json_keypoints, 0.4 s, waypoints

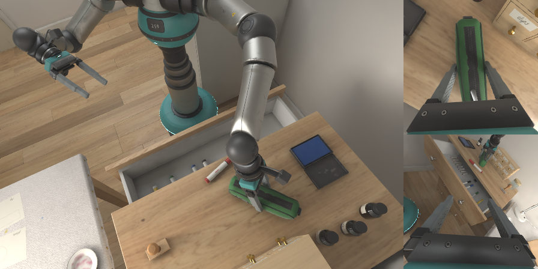R 379 -82 315, 18 86 -47, 91 4 42, 80. L 519 497 188, 15 38 -91, 99 -11 11, 61. Camera 688 426 858, -41 -21 -89, -32 94 -8
{"right": {"points": [358.4, -185.5, 371.6, 334.0, -84.1, 294.0, 424.9, -79.8, 335.5]}, "left": {"points": [500.7, 450.9, 297.1, 558.4, 492.0, 192.1, 478.6, 501.2, 183.0]}}

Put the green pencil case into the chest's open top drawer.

{"right": {"points": [358.1, -185.7, 371.7, 333.7, -84.3, 294.1, 424.5, -79.9, 335.6]}, "left": {"points": [469.4, 442.2, 328.7, 520.6, 487.4, 223.0, 445.0, 489.9, 214.8]}}
